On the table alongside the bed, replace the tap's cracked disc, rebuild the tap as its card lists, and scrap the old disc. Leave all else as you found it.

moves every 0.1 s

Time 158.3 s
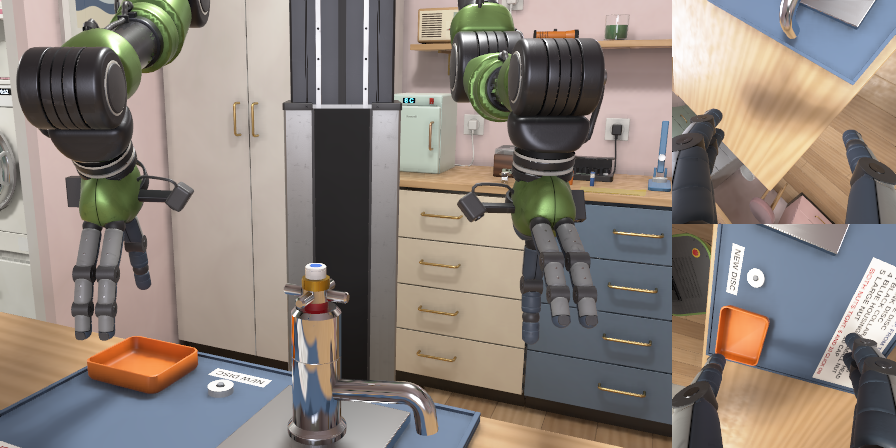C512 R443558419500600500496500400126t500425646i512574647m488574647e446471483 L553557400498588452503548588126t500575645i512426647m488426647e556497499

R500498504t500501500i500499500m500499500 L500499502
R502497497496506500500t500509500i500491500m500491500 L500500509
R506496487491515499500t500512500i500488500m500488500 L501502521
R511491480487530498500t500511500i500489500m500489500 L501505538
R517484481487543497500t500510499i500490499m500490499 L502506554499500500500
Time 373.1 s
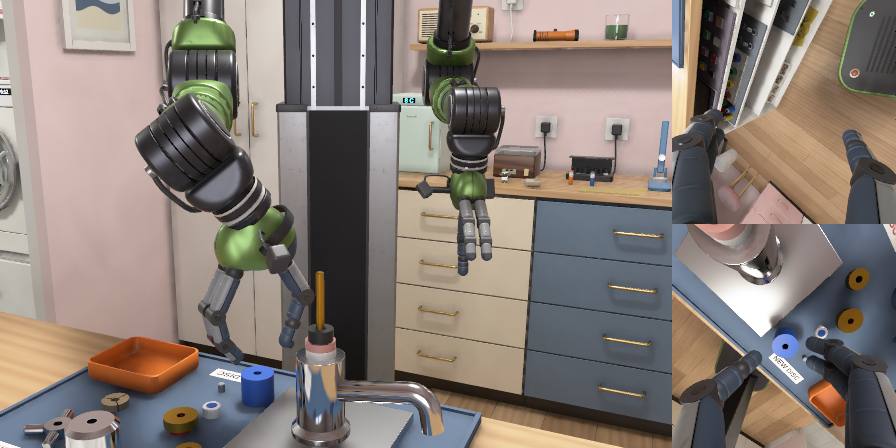C512 R479572423500600500414500449048t500467646i512532647m488532646e453503499 L555571502498590456503544590126t500575645i512426647m488426647e559503597

R498507504
hold
hold
hold
R500509501
R500518501
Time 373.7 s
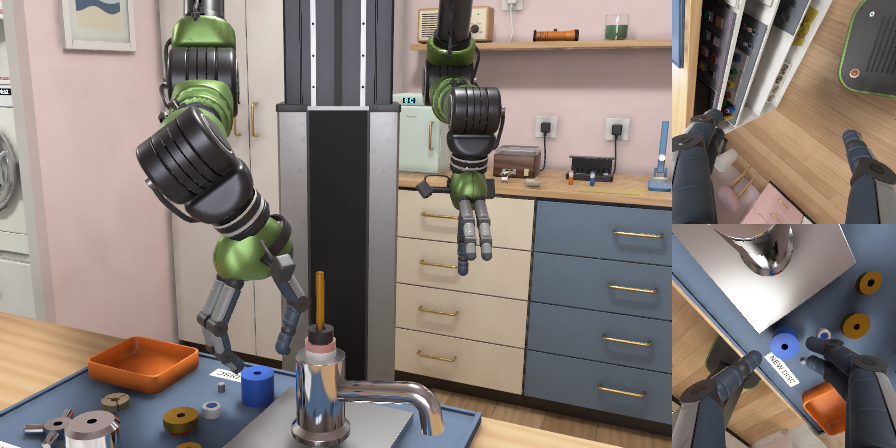C512 R479575424500600500418500443048t500467646i512532647m488532646e453502498 L555571502498590456503544590126t500575645i512426647m488426647e559503597

R500523502
R500520501499500500500
R499513501
R499506501
hold
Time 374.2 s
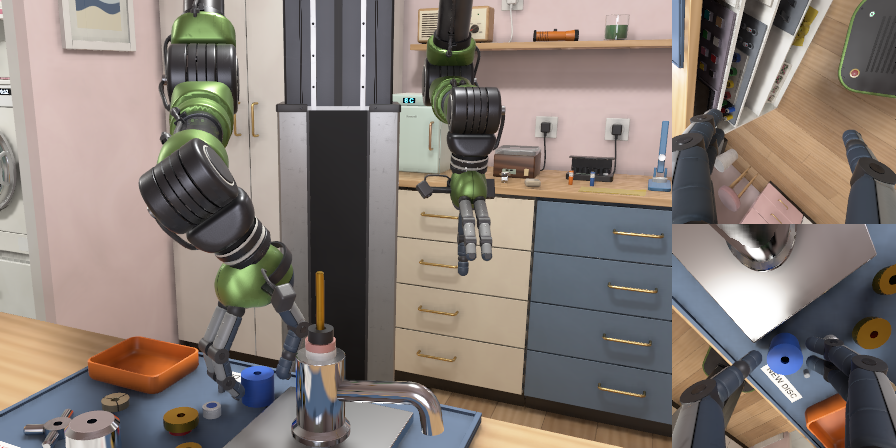C512 R479582424500600500418500443048t500467646i512532647m488532646e453501496 L555571502498590456503544590126t500575645i512426647m488426647e559503597

hold
hold
Rt500505500i500496500m500496501
Rt500506500i500495500
Ri500495500m500495500
Rt500506500i500495500m500494500
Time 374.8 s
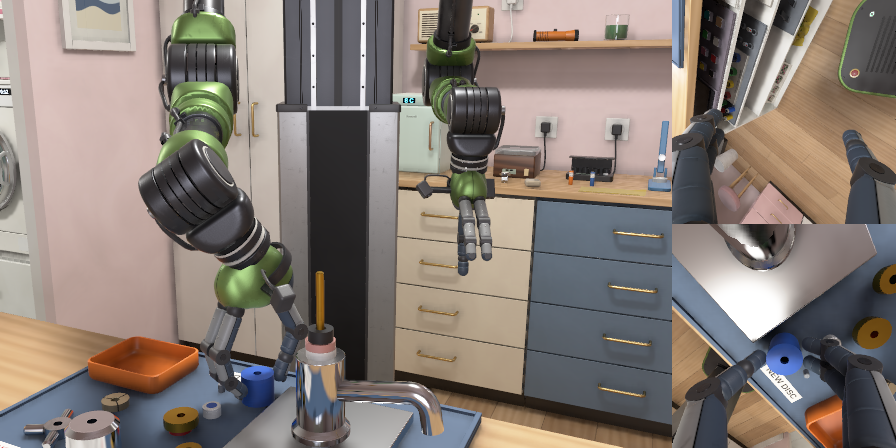C512 R479582424500600500418500443038t500472646i512527647m488528647e453501496 L555571502498590456503544590126t500575645i512426647m488426647e559503597

Rt500506500i500495500m500494500
Rt500506500i500495500m500495500
Rt500503500i500495500m500494500
Rt500503499i500498499m500497499
Rt500508497i500496498m500495498
Rt500512495i500493497m500492497
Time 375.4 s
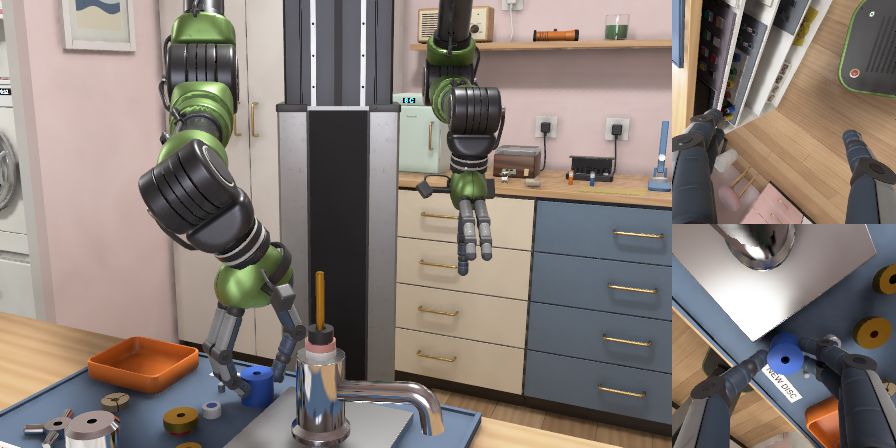C512 R479582424500600500418500443030t500476646i512524647m488524647e453501496 L555571502498590456503544590126t500575645i512426647m488426647e559503597

Rt500512496i500492498m500491497
hold
R500497501t500510497i500491498
R500486501
R501473500
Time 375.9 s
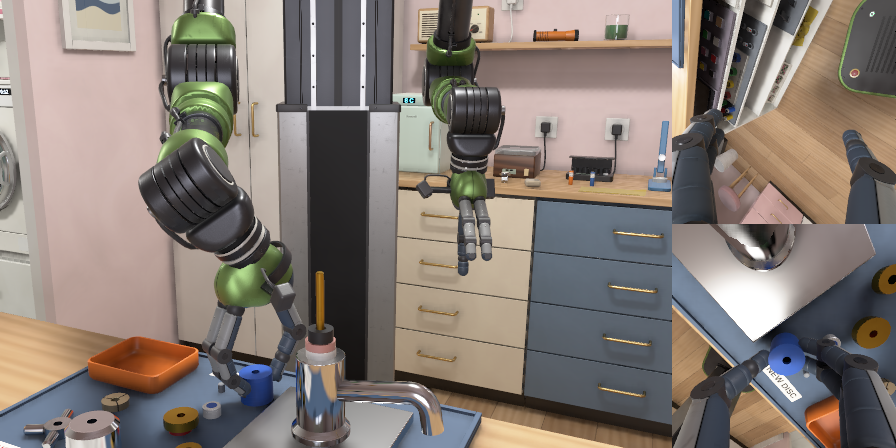C512 R479581424500600500418500443029t500478645i512524646m488524647e453501496 L555571502498590456503544590126t500575645i512426647m488426647e559503597

R502456498500501500500
R504443497500502500500
R507430493500504500500
R510423489500506500500
R515421482500508500500
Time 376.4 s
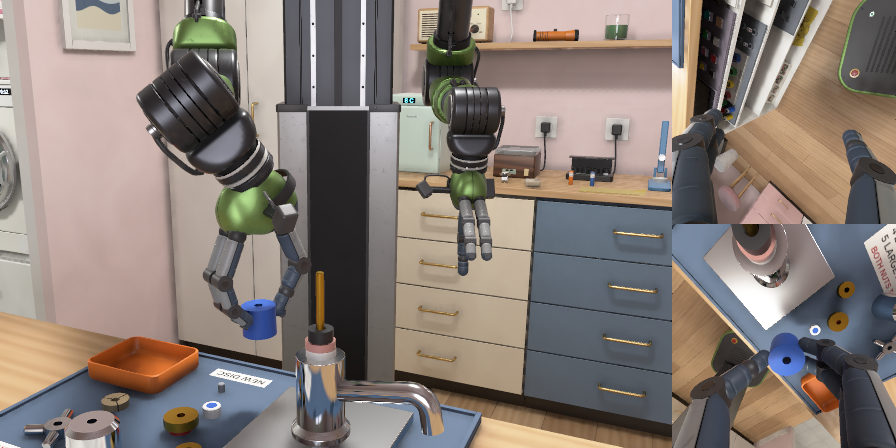C512 R480561422500600499416500445029t500478645i512524646m488524647e454502498 L555571502498590456503544590126t500575645i512426647m488426647e559503597

R521425475501510500500
R530442465501509500500
R537460457
R536480459500503500500
R530491467499502500500
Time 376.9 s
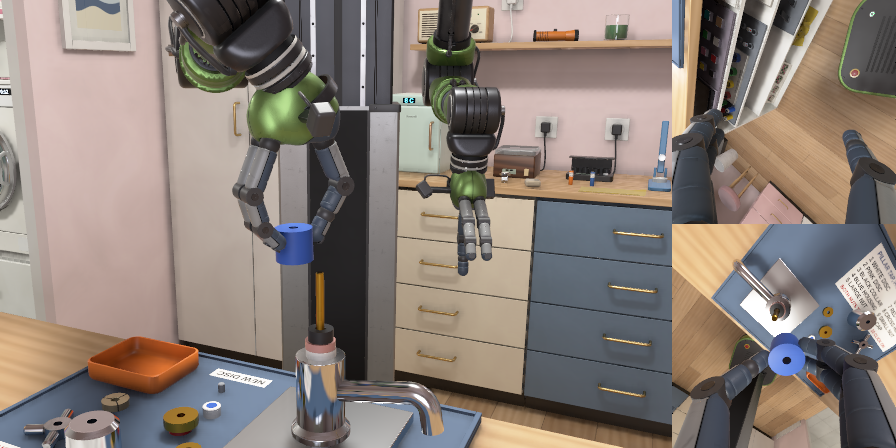C512 R493536407500600501411500455029t500478645i512524646m488524647e460489483 L555571502498590456503544590126t500575645i512426647m488426647e559503597

R517498481
hold
hold
R499499501
hold
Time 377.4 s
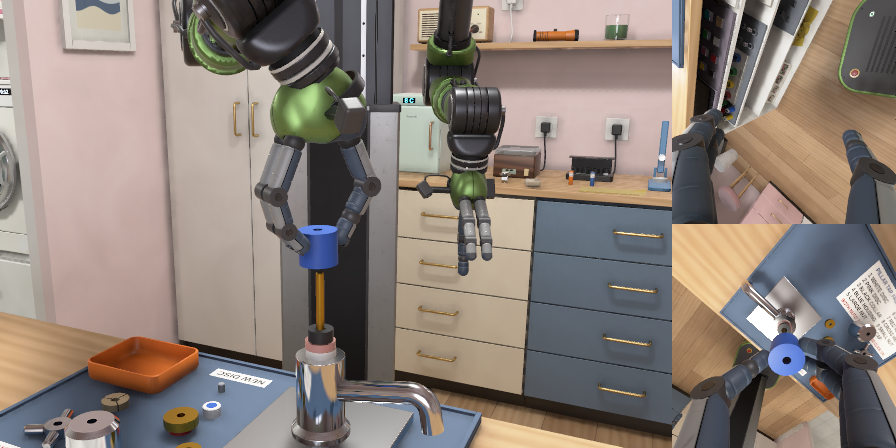C512 R497535402500600500410500456029t500478645i512524646m488524647e462484479 L555571503498590456503544590126t500575645i512426647m488426647e559503597

hold
R501511501
R501521501
R501526502
R500524502
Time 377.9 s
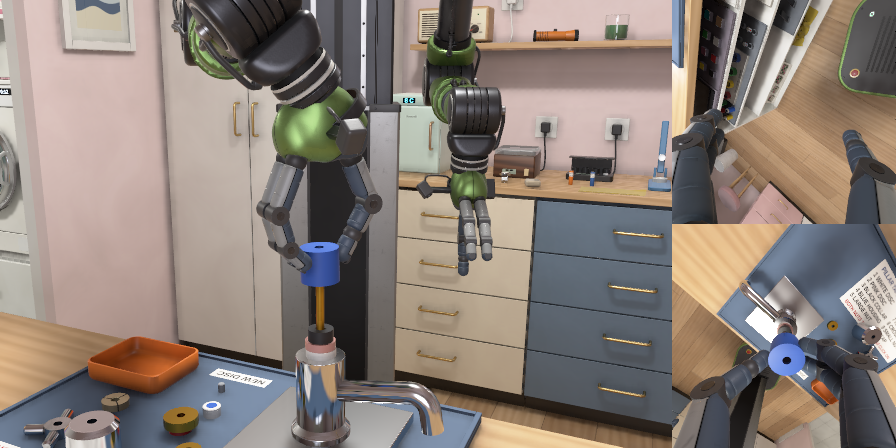C512 R498541402500600500410500456029t500478645i512524646m488524647e463484479 L555571502498590456503544590126t500575645i512426647m488426647e559503597

R500521502
R500521502
R500527501
R500533501
R499533501
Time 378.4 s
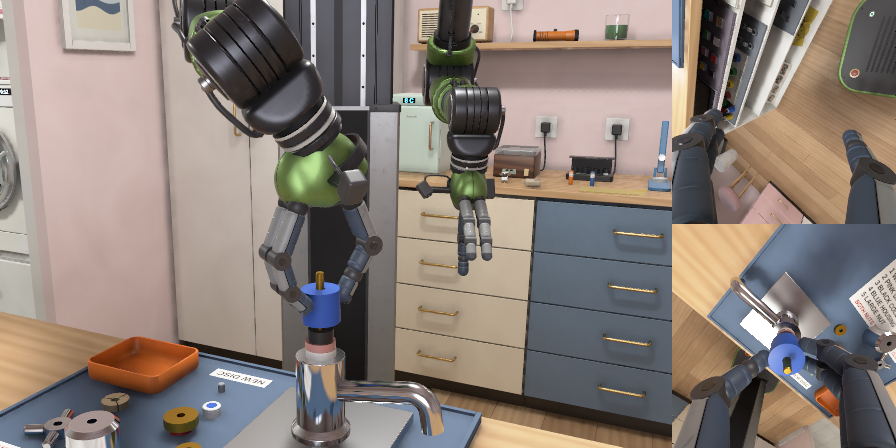C512 R498552402500600500410500456029t500478645i512524646m488524647e463482478 L555571502498590456503544590126t500575645i512426647m488426647e559503597

R499526501
R499515501
hold
R499501501
hold
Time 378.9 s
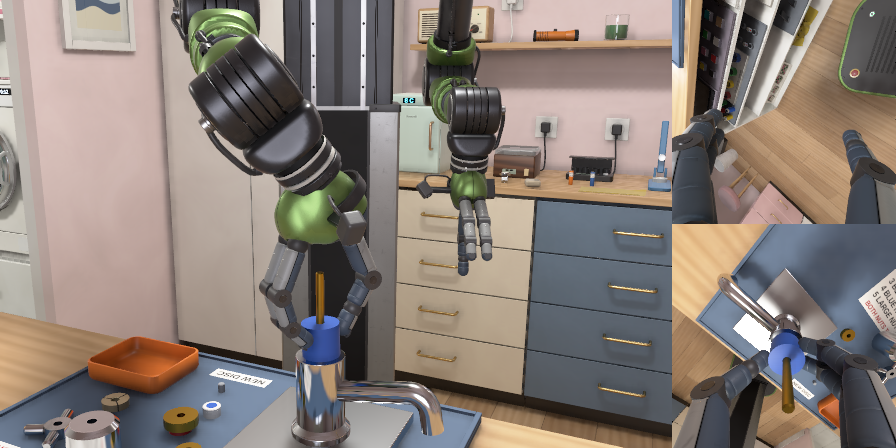C512 R498559402500600500410500456029t500478645i512524646m488524647e463480476 L555571502498590456503544590126t500575645i512426647m488426647e559503597

hold
R500499501500501500500t500507498i500493498m500492498
R500499501500503500500t500502499i500498499m500497499
R500499501500504500500t500499500i500501500m500501500
R500499501500504500500t500498500i500502500m500502500
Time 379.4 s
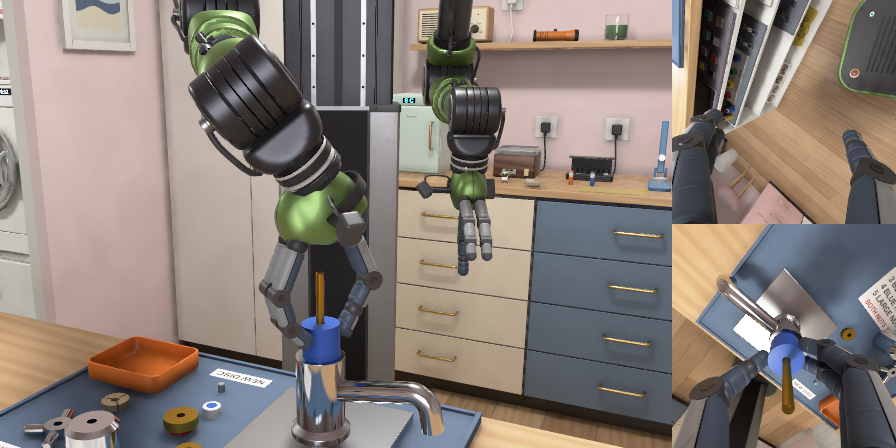C512 R498559402500600500409500458031t500476645i512524646m488524647e463481476 L555571502498590456503544590126t500575645i512426647m488426647e559503597

R500498501500503500500t500497500i500504500m500504500
R500494502500503500500t500496500i500505500m500504500
R499484502t500492500i500506500m500507500
R499472502m500505500
R499457501
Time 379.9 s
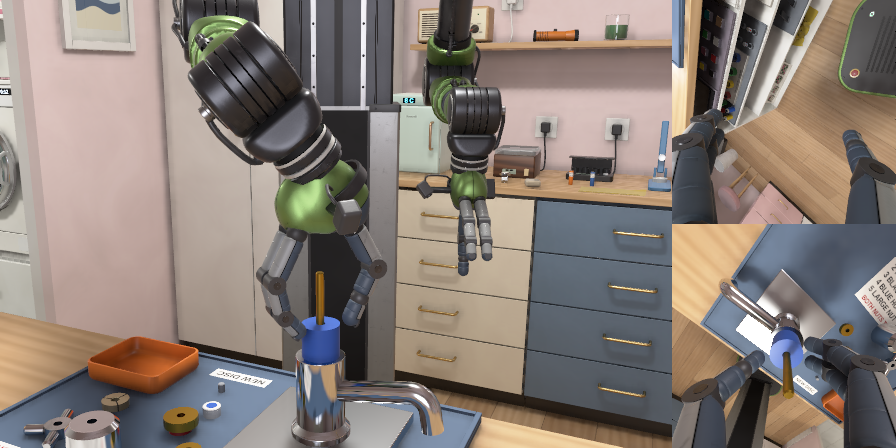C512 R498555402500600500408500462045t500469645i512531646m488531647e463483479 L555571502498590456503544590126t500575645i512426647m488426647e559503597

R499447501
R495443502500502500500
R488447503500505500500
R470472505500513500500
R452503508501521500500
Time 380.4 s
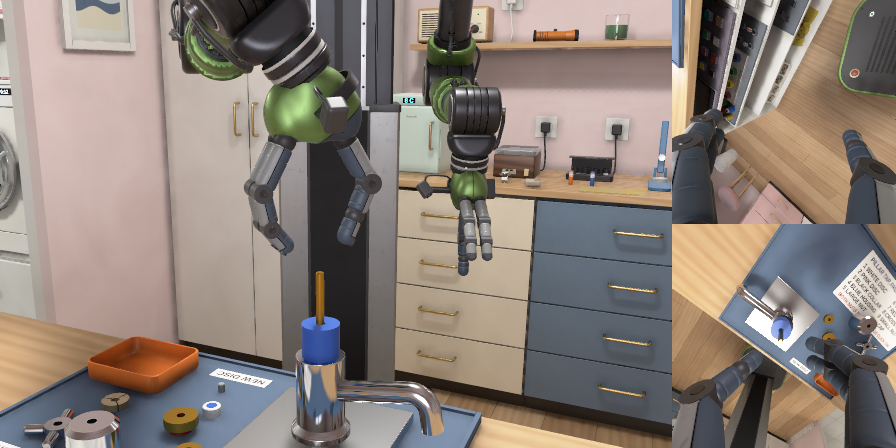C512 R495534402500600499406500467048t500467645i512532646m488532647e460487481 L555571502498590456503544590126t500575645i512426647m488426647e559503597

R443536509501529500500
R445555509501533500500
R451566508500534500500
R456570507500533500500
R460570507499531500500
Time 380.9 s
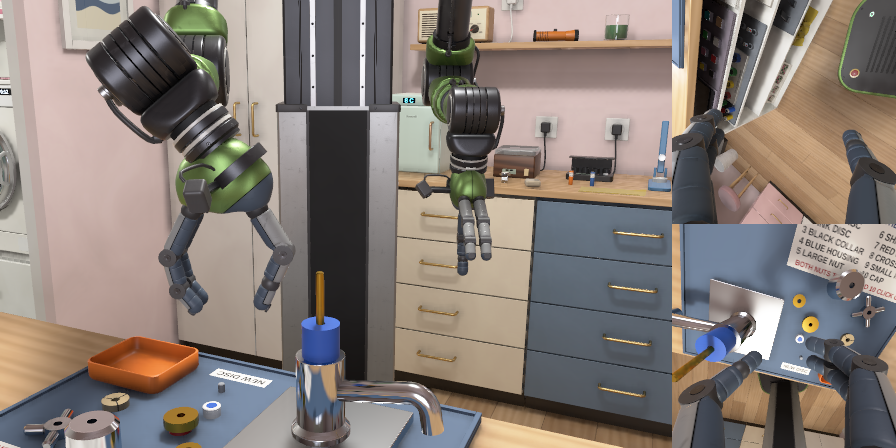C512 R473555405500600501401500511048t500467645i512532646m488532647e450499493 L555571502498590456503544590126t500575645i512426647m488426647e559503597

R463565506499528500500
R470554506499523501500
R477540504499517501500
R487523503499510501500
R494510502499505500500
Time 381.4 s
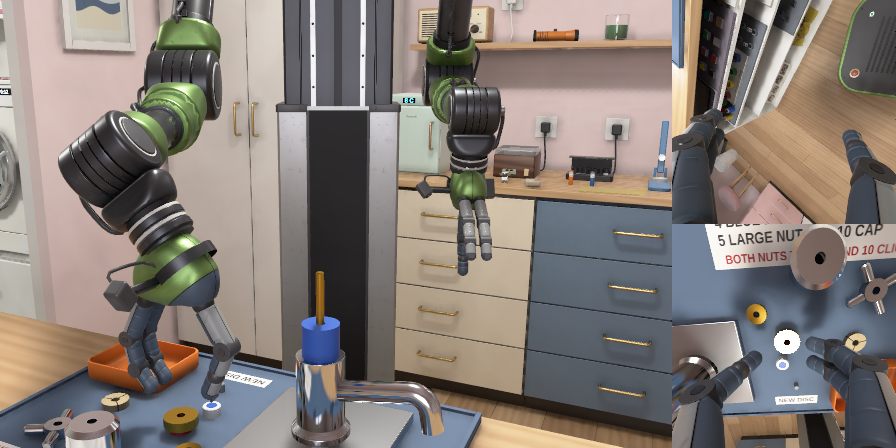C512 R462575407500600500408500540048t500467645i512532646m488532647e446503499 L555571502498590456503544590126t500575645i512426647m488426647e559503597

hold
R500500501
hold
hold
R500508500t500502500i500499500m500498500
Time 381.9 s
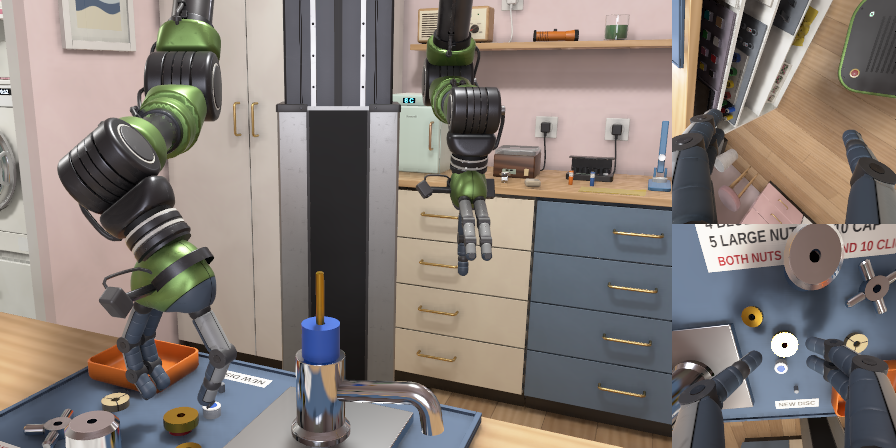C512 R461577407500600500410500543048t500467645i512532646m488532647e446504499 L555571502498590456503544590126t500575645i512426647m488426647e559503597

R501517500t500505499i500496499m500495499
R501522500t500501500i500499500m500498500
R501520501m500501500
R501513501500500500500t500498501m500502500
hold
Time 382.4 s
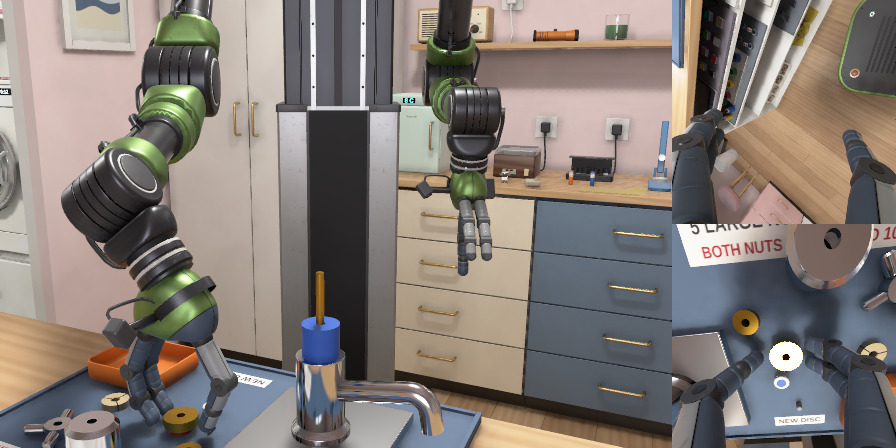C512 R461585407500600500410500543045t500468645i512530646m488531646e446502497 L555571502498590456503544590126t500575645i512426647m488426647e559503597

hold
hold
hold
Rt500505500i500496500m500495500
hold
Rt500505500i500496500
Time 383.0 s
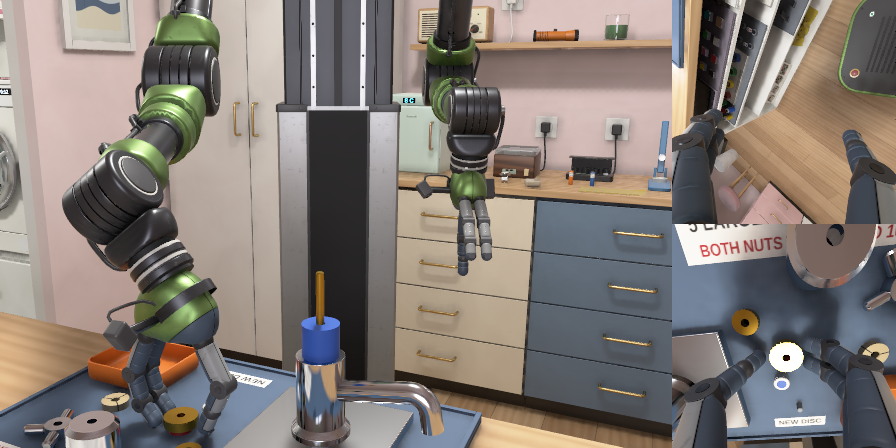C512 R461585407500600500410500543038t500472646i512527646m488527646e446502496 L555571502498590456503544590126t500575645i512426647m488426647e559503597

Rt500505500i500496500m500495500
Rt500505500i500496500m500496500
Rt500505500i500496500m500496500
Rt500505500i500496500m500496500
Rt500500499i500499500m500499500
Rt500505498i500497499m500497499
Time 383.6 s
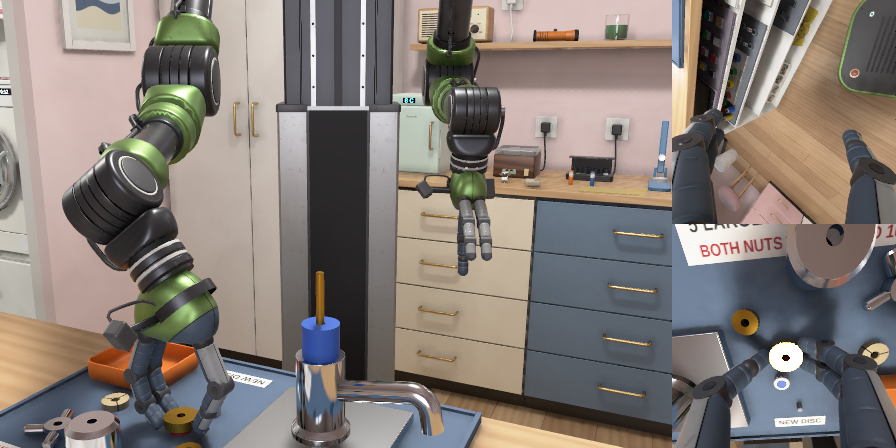C512 R461585407500600500410500543029t500477646i512523647m488523647e446502496 L555571502498590456503544590126t500575645i512426647m488426647e559503597

Rt500511496i500493498m500493498
Rt500515495i500490497m500490497
Ri500490497m500490497
Ri500489497m500489497
Rt500512496
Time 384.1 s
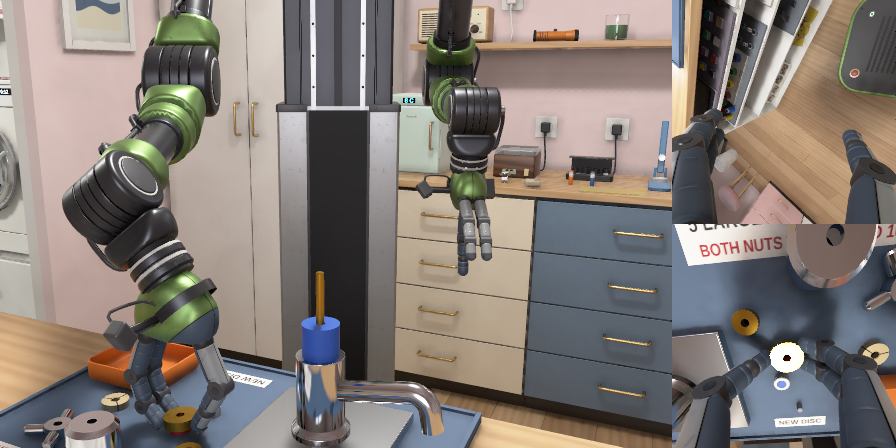C512 R461585407500600500410500543026t500479645i512523646m488523646e446502496 L555571502498590456503544590126t500575645i512426647m488426647e559503597

R500493501
R500483500
R502469500500498500500
R505456500500495500500
R511445500500487500500
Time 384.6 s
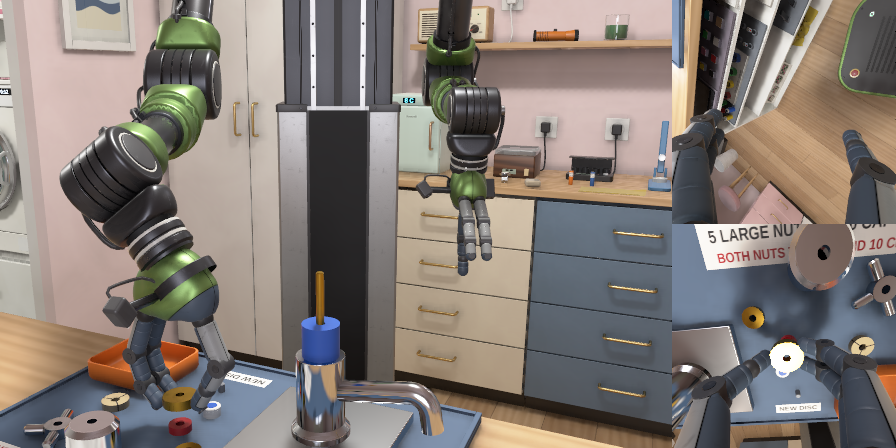C512 R462577407500600500409500541026t500479645i512523646m488523646e446503499 L555571502498590456503544590126t500575645i512426647m488426647e559503597

R517436499500478500500
R524432498500470500500
R528430497500465500500
R536434496500462500500
R546441495501459500500
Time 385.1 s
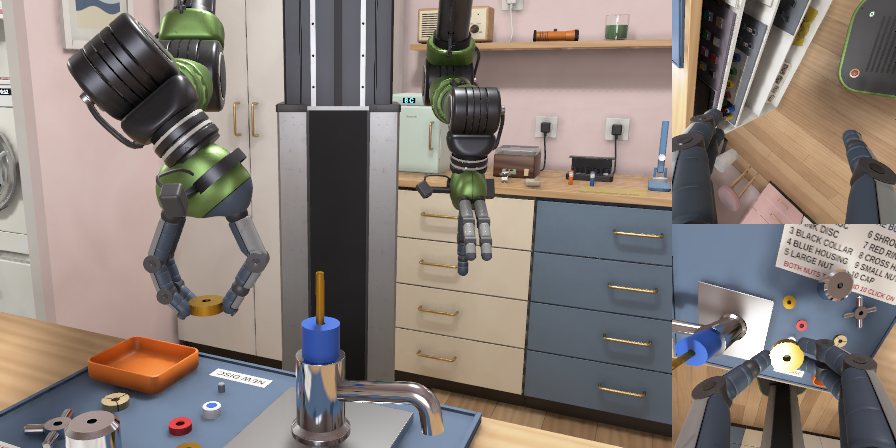C512 R471551406500600499400500502026t500479645i512523646m488523646e449499493 L555571502498590456503544590126t500575645i512426647m488426647e559503597

R555456494501459500500
R560472493501462500500
R556487495501469500500
R546495496500477500500
R531498498500485500500
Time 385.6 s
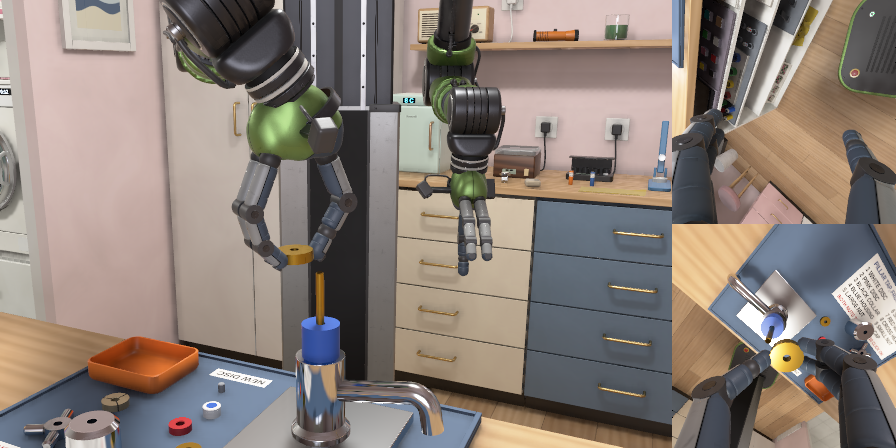C512 R492539403500600500410500456026t500479645i512523646m488523646e461485479 L555571502498590456503544590126t500575645i512426647m488426647e559503597

hold
R505499501500497499500
hold
hold
R499499501
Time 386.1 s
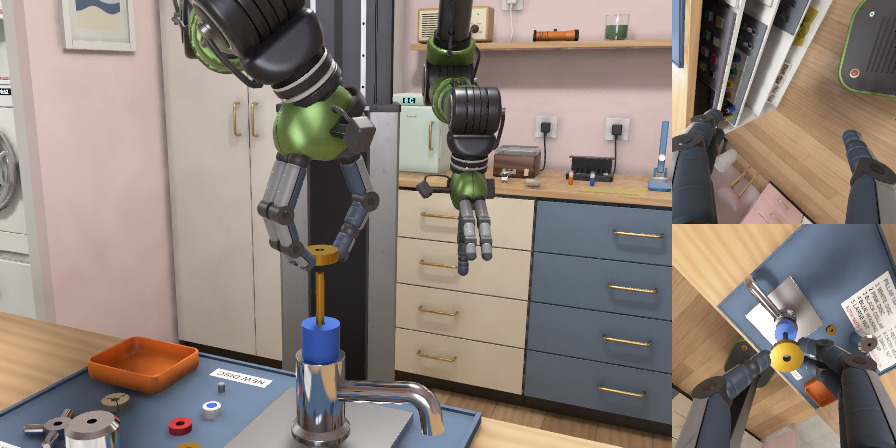C512 R498539402500600500415500447026t500479645i512523646m488523646e463482477 L555571502498590456503544590126t500575645i512426647m488426647e559503597

R500500501
R500503501
R500507502
R499509502
R499508502
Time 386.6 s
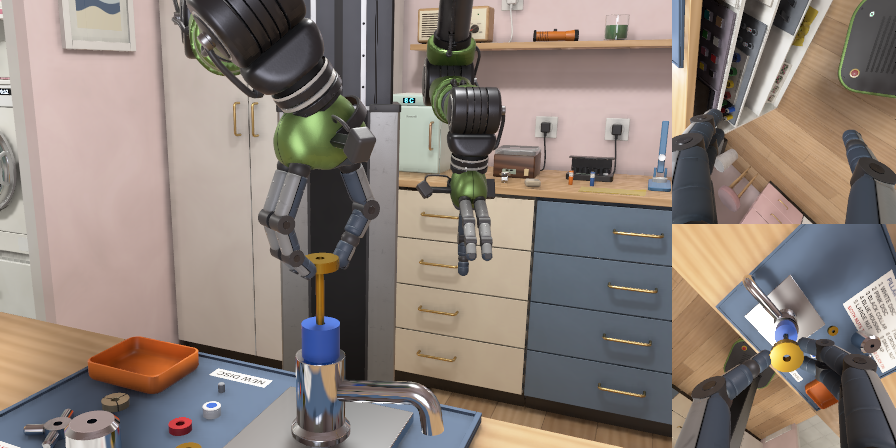C512 R498542402500600500415500447026t500479645i512523646m488523646e463481477 L555571502498590456503544590126t500575645i512426647m488426647e559503597

R499505501
hold
hold
hold
R499512501t500511497
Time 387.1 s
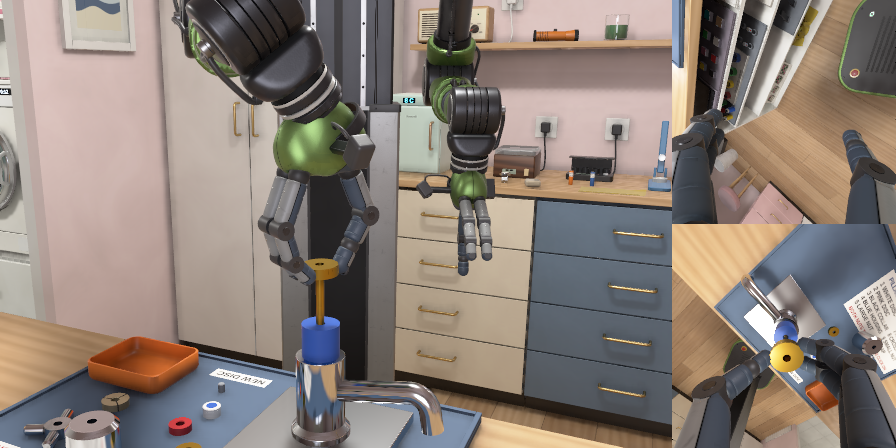C512 R498543402500600500415500447026t500479645i512523646m488523646e463481477 L555571502498590456503544590126t500575645i512426647m488426647e559503597

R499525501
R499533502
R500530501500504500500
R500520501499523500500
R500510500499545500500
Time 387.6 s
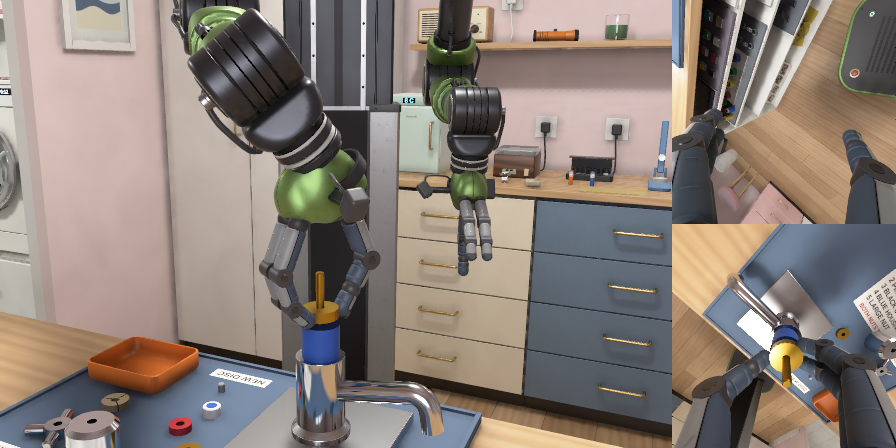C512 R498554402500600500409500458026t500479645i512522646m488522646e463480476 L555571502498590456503544590126t500575645i512426647m488426647e559503597

R499503501499562500500
R500499500499569500500
R500500500500571499500
R499500500500572499500
R499500500499572499500
